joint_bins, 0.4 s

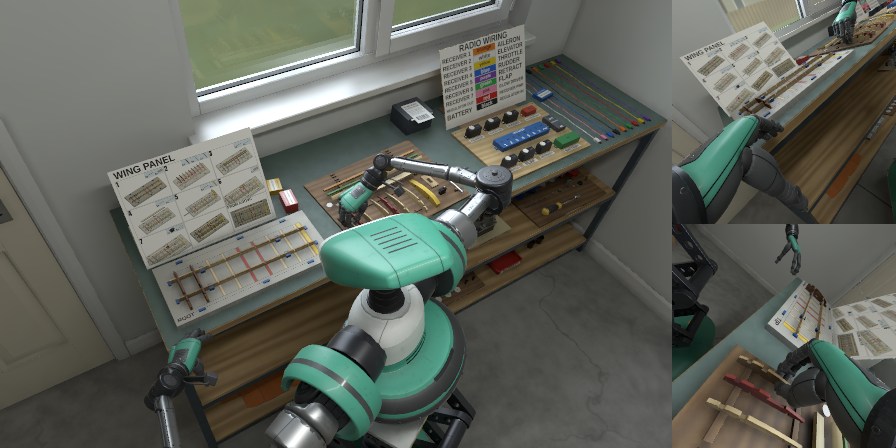R joints 86 106 -89 112 129 -62 -75, 356 -385 892, 1 7 -100, 38 92 7, 0, tips 15 40 124, 23 54 125, 7 55 125, -10 40 64, -21 39 58. L joints 49 85 -58 118 124 -36 -42, 423 205 873, -4 -36 -93, -62 74 -26, 96, tips 15 12 123, 21 -106 124, 4 -106 125, -13 -107 122, -28 -104 102. Torso joints 221. Base. Camera -156 567 2106, 34 -57 -75, -84 -55 4

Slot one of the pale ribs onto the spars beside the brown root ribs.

132 131 142 130 129 115 139 0 128 128 128 128 127 127 127 127 128 128 128 126 129 128 126 128 128 128 128 128 128 128 255 128 128 128 128 128 128 128 128 128 128 128 128 128 128 128 128 128 128 128
